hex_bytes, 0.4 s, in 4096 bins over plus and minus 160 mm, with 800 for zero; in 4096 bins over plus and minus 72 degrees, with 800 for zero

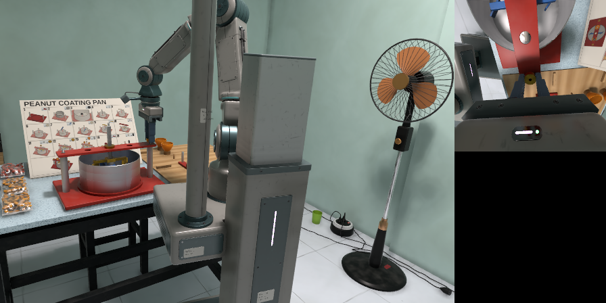R -263 319 1156, 0 100 0, -56 0 83, 22. Base. Camera 489, 2 29 96, 100 -7 0

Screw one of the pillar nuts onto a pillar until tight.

7FC7F68027FE7FFD63FFF800800800
